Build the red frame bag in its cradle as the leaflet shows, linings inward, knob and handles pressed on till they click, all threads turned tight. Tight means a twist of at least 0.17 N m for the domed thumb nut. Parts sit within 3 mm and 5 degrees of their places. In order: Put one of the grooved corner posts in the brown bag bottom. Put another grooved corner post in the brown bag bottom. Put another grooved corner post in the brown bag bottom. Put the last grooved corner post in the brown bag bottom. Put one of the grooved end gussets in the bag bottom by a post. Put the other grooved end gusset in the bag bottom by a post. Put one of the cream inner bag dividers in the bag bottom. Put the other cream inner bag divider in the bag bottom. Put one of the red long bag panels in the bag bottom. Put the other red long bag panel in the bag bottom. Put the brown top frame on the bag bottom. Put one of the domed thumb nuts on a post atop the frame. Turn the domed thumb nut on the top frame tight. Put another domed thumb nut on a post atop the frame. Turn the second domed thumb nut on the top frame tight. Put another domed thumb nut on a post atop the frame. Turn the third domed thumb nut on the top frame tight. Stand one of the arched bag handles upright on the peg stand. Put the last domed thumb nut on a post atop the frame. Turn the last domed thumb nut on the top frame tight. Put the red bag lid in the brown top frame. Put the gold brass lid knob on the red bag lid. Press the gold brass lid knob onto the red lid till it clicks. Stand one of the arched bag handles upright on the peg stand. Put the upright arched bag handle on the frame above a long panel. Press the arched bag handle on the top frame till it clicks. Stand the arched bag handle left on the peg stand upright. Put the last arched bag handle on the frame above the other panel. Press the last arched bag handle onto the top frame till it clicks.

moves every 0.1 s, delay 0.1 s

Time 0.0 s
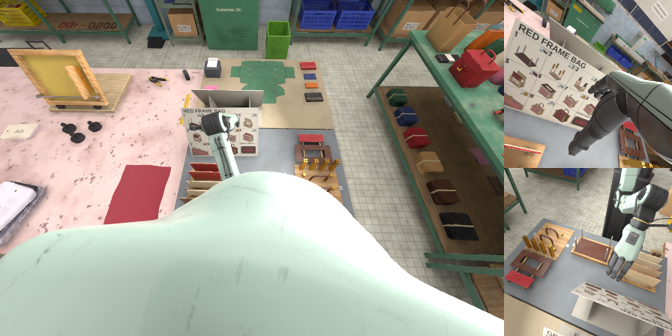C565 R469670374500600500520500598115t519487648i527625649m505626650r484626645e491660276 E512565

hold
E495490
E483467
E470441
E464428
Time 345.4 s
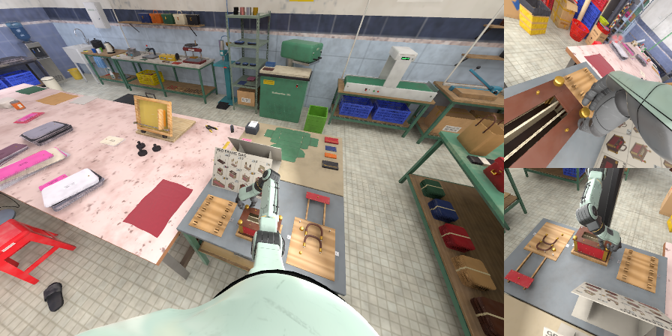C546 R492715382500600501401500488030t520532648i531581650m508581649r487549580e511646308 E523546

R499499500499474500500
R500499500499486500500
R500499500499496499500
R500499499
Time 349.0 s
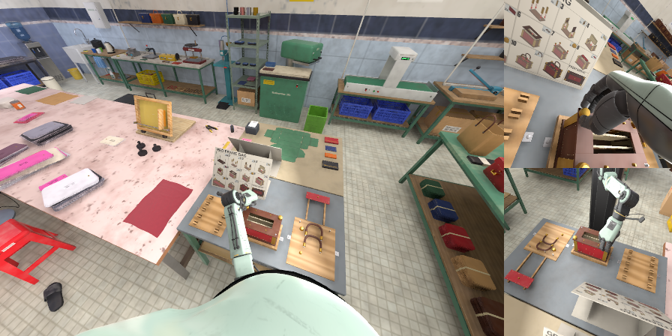C546 R492715382499600501574500567016t519538648i531573650m508573649r487551567e494664277 E523546

R500500500499539500500
R500500501499540499500
R500500501499539500500
R501500500499538500500
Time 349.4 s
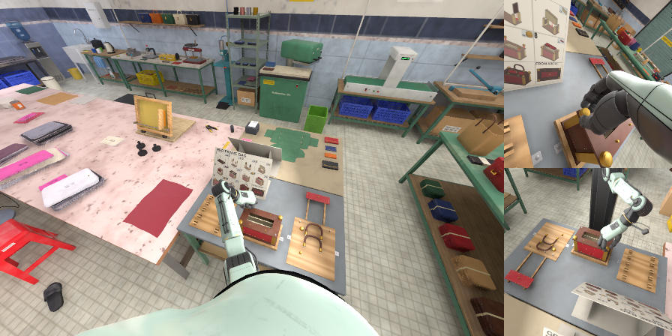C546 R492715382500600501599500514016t519538648i531573650m508573649r487551567e487655293 E523546

R501500500499537500500
R501500500499533500500
R501500500499529501500
R501500500499527501500
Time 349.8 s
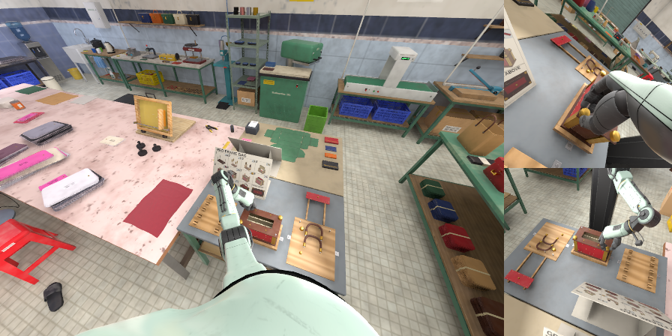C546 R492715382501600501593500462016t519538648i531573650m508573649r487551567e485642309 E523546

R501500500499526501500t503512497
R501500500500518501500
hold
hold
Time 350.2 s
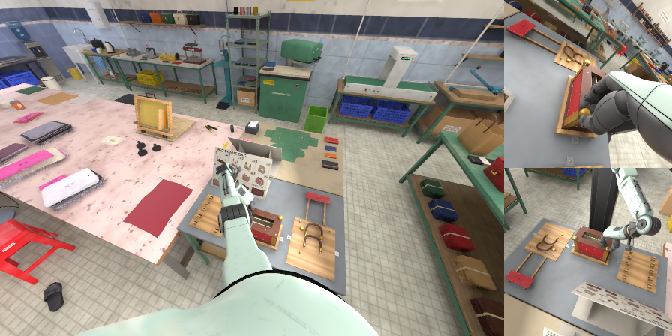C546 R492715382501600501576500435016t519538648i531572650m508573649r487551567e485633318 E523546

R500499500499499501500t503510497i499495498
R500499500499498501500t501504499i499498499m500498499
R501499500500495500500t499500500i500501500m500501500
R500499499500492500500t499499500
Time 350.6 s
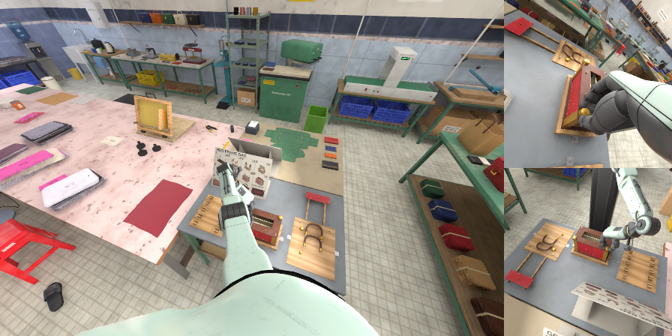C546 R492715382500600500578500437017t519537648i531573650m508573649r487551567e485634317 E523546

R500500499500483500500i500501500m500501500
R500500500501474500500t500499500i500501500m500501500
R500501499501471500500t500498500i500502500m500503500
R500501499500468500500t500496500i500504500m500506500
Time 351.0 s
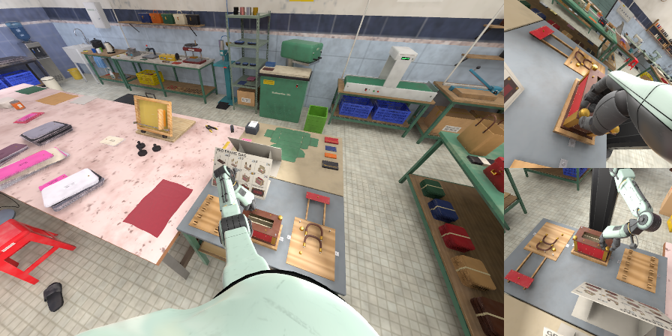C546 R492715382500600500593500463020t519536648i531575650m508575649r487551567e485646306 E523546

R500501499500464500500m500505500
R500501500501462500500i500504500r500499502
R500501499501461500500r500499506
R500500499501460500500i500502500r500499508
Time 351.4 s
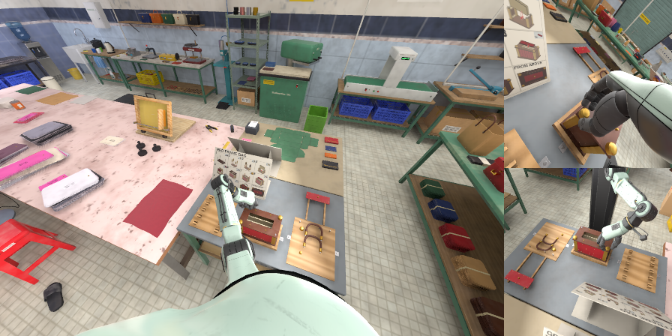C546 R492715382499600500599501517028t519532648i531579650m508580649r487551568e489658289 E523546

R500500499501460500500r500499507
R500500500501462500500r500499506
R501501500501464500500r500498505
R501501500501465500500r500499503
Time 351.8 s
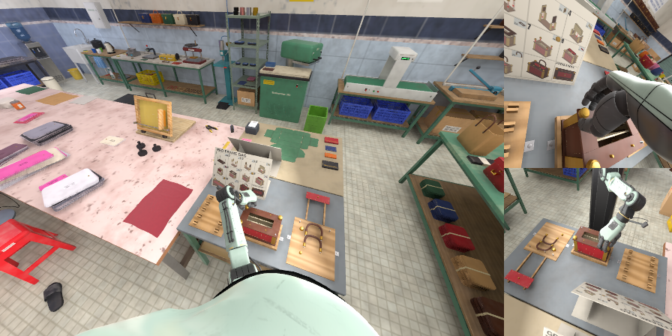C546 R492715382500600499572500569029t519532648i531580650m508580649r487549577e495665274 E523546

R500500500501467501500
R500500500501470501500
R500500500501471501500
R500500500500471501500
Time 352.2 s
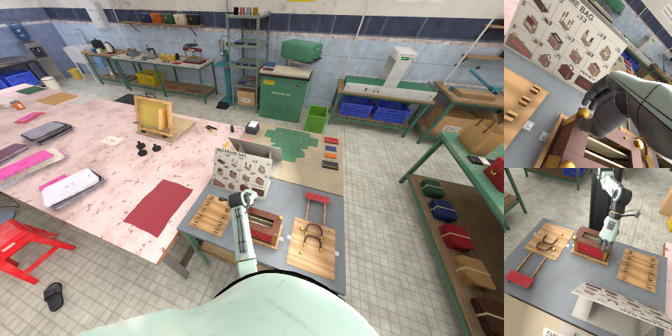C546 R492715382501600500531500595029t519532648i531580650m508580649r487548579e500667267 E523546

R501500500500471501500
R501501500500472501500
R500500500500472501500
R500500501500471501500
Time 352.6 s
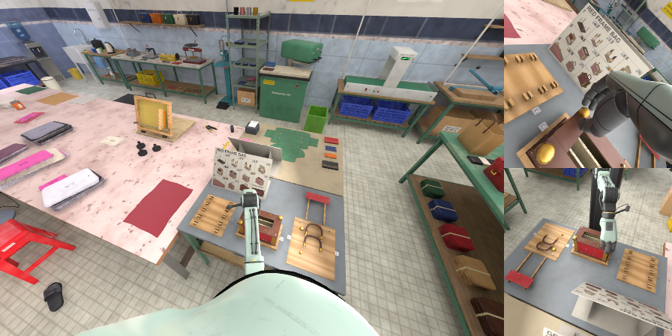C546 R492715382501600499488501599029t519532648i531580650m508580649r487548579e503667268 E523546

R500500501500471501500
R500500501500471501500
R500500500500470501500
R501500500500468501500
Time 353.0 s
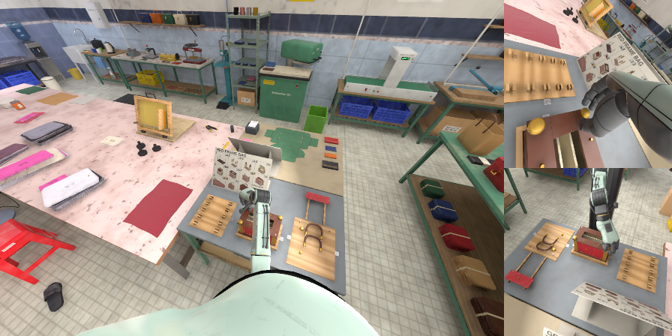C546 R492715382501600500445500584029t519532648i531580650m508580649r487548579e506665275 E523546

R501500501499466501500
R500499501499464500500
R500499501499463500500
R500500501499461501500
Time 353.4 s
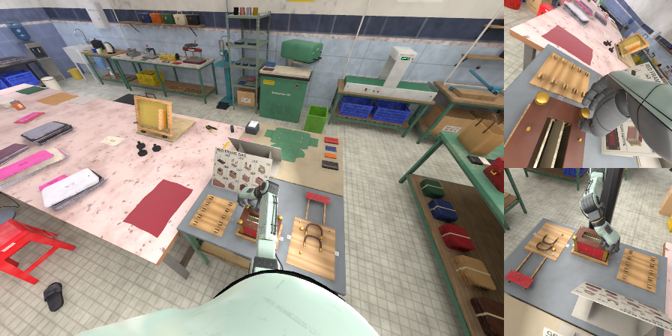C546 R492715382501600501410501544029t519532648i531580650m508580649r487548579e510658290 E523546

R500499500499460501500
R500499500499463500500
R500499500499467500500
R500499500499470500500
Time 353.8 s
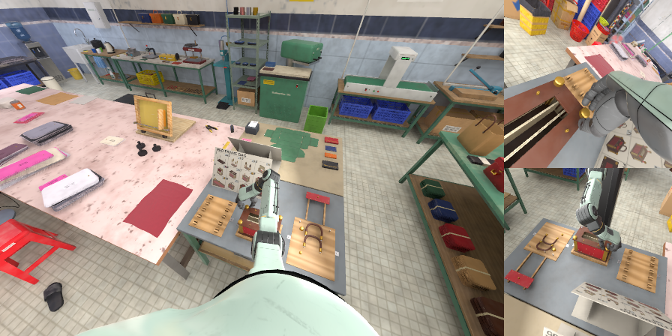C546 R492715382500600501401500488029t519532648i531580650m508580649r487548579e511646308 E523546

R500500500499474499500
R500502500499485499500
R500503500
hold
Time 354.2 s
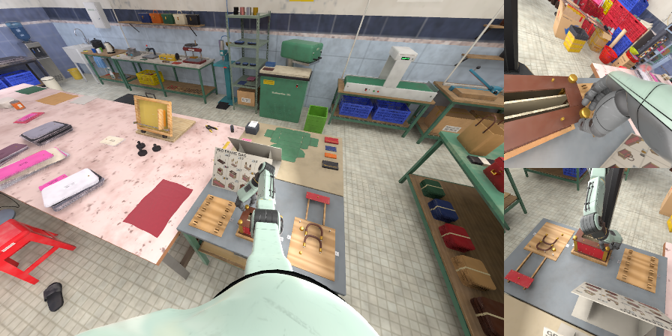C546 R492716382500600500409500458029t519532648i531580650m508580649r487548579e511637317 E523546

hold
R500501500500501500500t501501500i500499500m500498500
R500500500500502500500t501504500i500497500m500496500
Ri500497500
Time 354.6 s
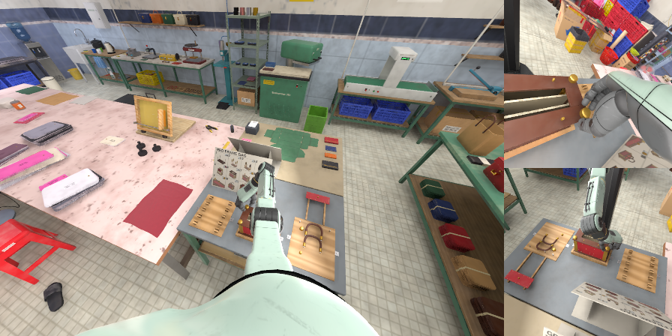C546 R492716382500600500409500459028t519532648i531580649m508579649r487548579e510637317 E523546

R500500500500503500500i500496500m500496500
R500500500500504500500t500503500i500496500m500496500
R500500500500507500500m500496500
R500500500500517500500t500503500i500496500m500501500
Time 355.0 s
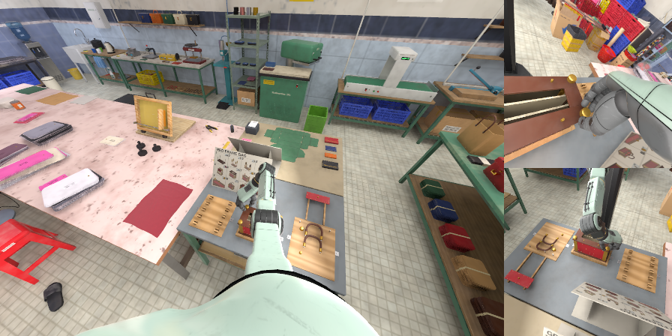C546 R492716382500600500407500464020t520536648i531575650m508575650r487548579e511640315 E523546

R500500499500526500500t501505499i499499500m500498499
R501500498500530500500t502512497i499496499m500495498r500500497
R501500498500534500500t505520494i498492497m499491496r500500496
R500501499500538500500t504522492i498489496m499489495
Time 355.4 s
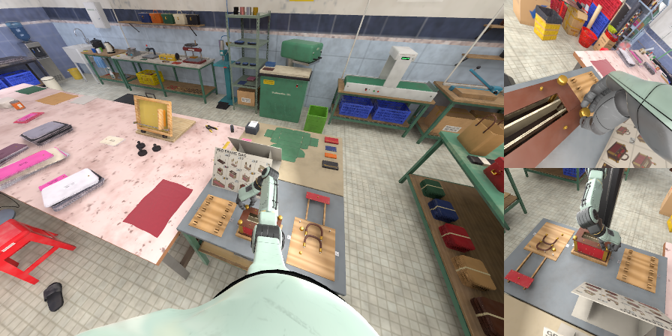C546 R492716382500600499400500503017t518538648i531574650m508574649r487548578e511652300 E523546

R499500499501540500500t503521493r500500497
R499500499501538500500t503522493i498488496m500489496r500500497
R499500499501537500500t503521493r500500497
R499500500501536500500r500501497
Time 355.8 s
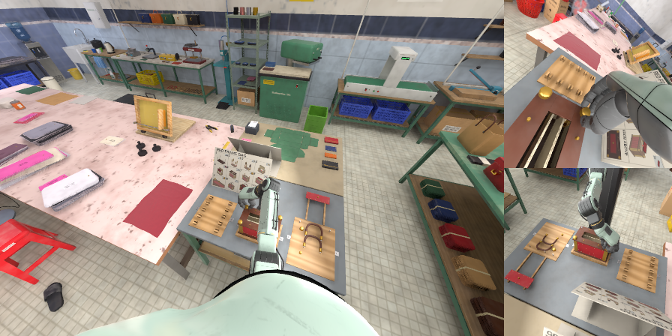C546 R492716382500600499418501557014t517540648i531573649m508573649r487549574e508662282 E523546

R499500500501534500500r500501497
R500500500501531500500
R500500500501530500500r500501497
R499500500500530500500
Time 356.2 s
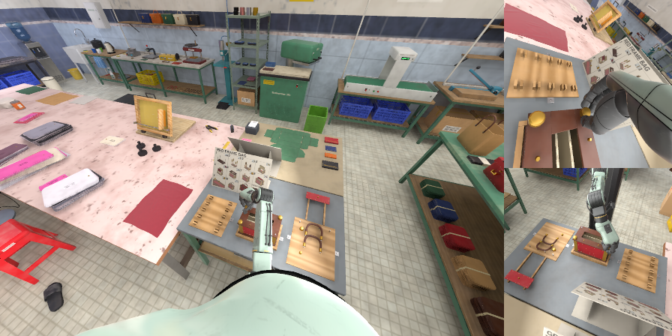C546 R492716382500600499456500590014t517540648i531573649m508573649r487549570e505666271 E523546

R499500500500529499500
R500500501501528499500r500502499
R500500501501528500500
R500500500500528499500t504518494i498491497m500490496
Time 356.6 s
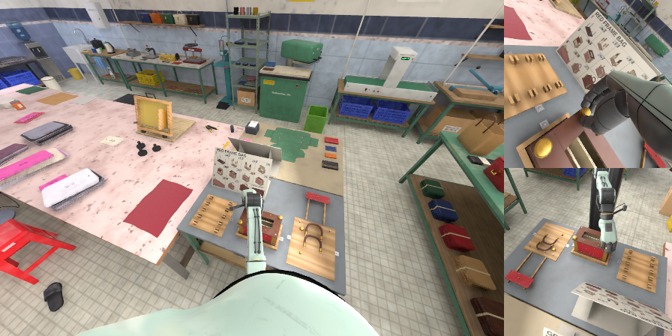C546 R492716382499600500499500600014t516540648i531573649m508573649r487551568e502667267 E523546

R500500500500528499500t504520494i498490497
R500500501500529499500t504520493m499489495
R500500500500530500500
R500500500500531500500t503520494
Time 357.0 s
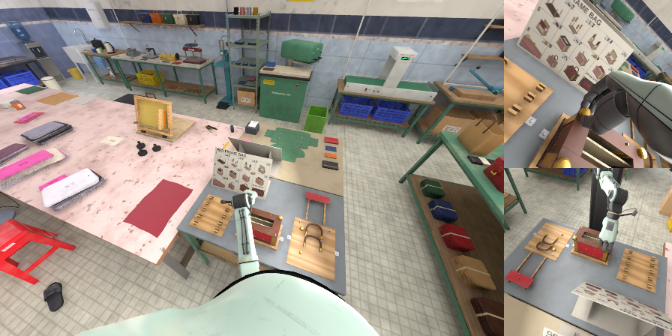C546 R492716382500600500542501591014t517539648i531573650m508572649r487552568e498667269 E523546

R500500501500533499500
R500500501500534499500
R500500501500536500500t503519494i498491497m500491496
R501500500499538500500
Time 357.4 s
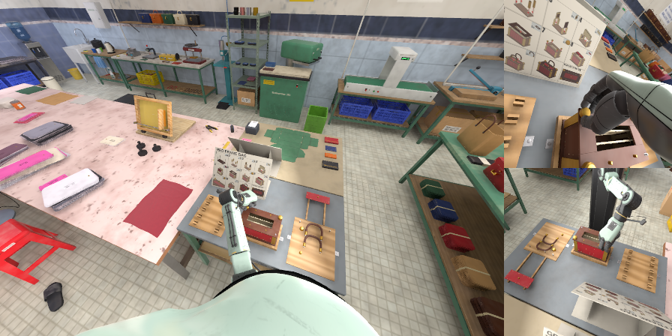C546 R492716382499600501581500559014t516539648i531572650m507572649r487552568e493663279 E523546

R501500500499540499500t504517494
R501500500499540499500t503517495m500492497
R501500500499538500500i498492497
R501499500499537500500t505517495
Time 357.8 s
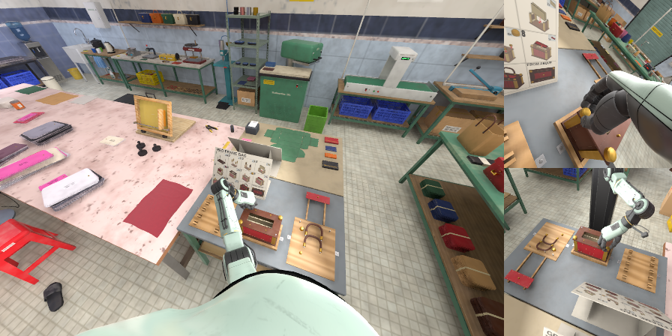C546 R492716382500600501600500503014t514539648i531572649m507572649r487552568e487653297 E523546

R501500499499534500500t507516496i499494498
R500500499499529501500t508515496i499495498m500492497
R500500499499526501500t509517495i499494498m500491496
R500500500500526500500t510518495
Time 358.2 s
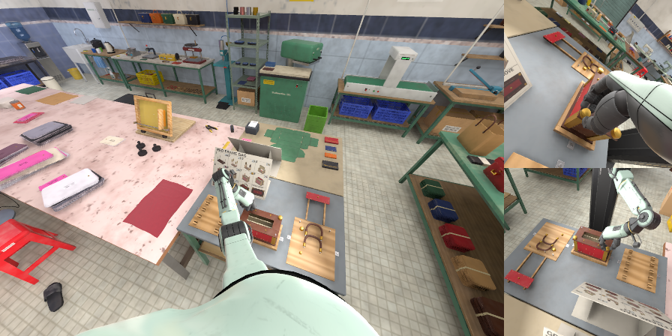C546 R492716382500600500590500456014t512539648i531571649m508573649r487552568e484640312 E523546

R501500500500521500500
R501499500499511501500i498493498
Rt512517496
hold
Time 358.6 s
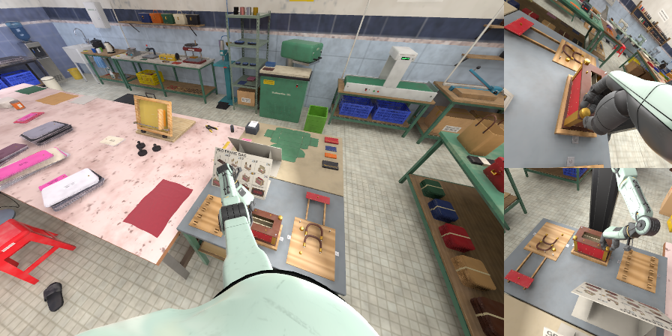C546 R492716382500600500576500435012t511540647i532571649m508572649r487552568e485632319 E523546

Rt513516496
R500499500500500500500t507509498i499496499m500495498
R500498500500499500500t501501500i500499500m500499500
R500497500500497500500t500499500i500501500m500501500
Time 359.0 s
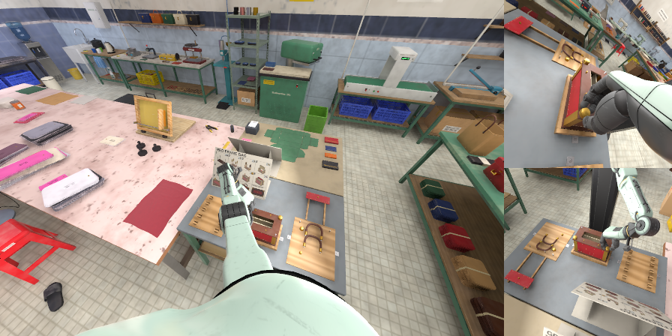C546 R492716382500600500577500436013t511540647i532571649m508572649r487552568e485633319 E523546

R500497500501496500500
R500498500501490500500t501499499i500501499m500501499
R500499500500480500500
R500500500500472500500t500496500i500504500m500504500
